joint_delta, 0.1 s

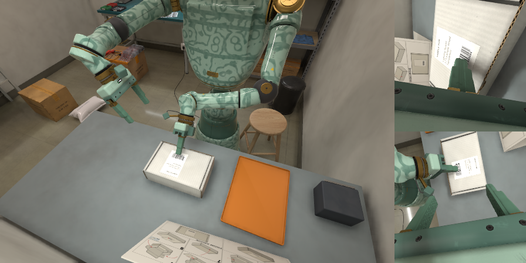R joints 80 23 -64 64 127 -106 -24, 570 -95 1116, -5 47 -88, 100 10 0, 88. L joints 52 9 -84 80 31 -90 24, 533 17 894, 70 7 -71, -70 -8 -71, 0. Torso joints 425. Base. Camera 896 297 1534, -58 -30 -75, -44 90 -3

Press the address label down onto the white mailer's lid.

R499499500497499501498500 L503494479480494518512501 T501 B500500500
